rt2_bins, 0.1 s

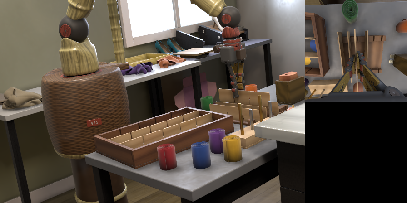R 484 516 94, 0 1 -100, -42 91 1, 3. Camera 2051 -202 498, -95 24 -23, 27 95 -14

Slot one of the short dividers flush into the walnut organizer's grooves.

0 131 114 135 129 128 127 255
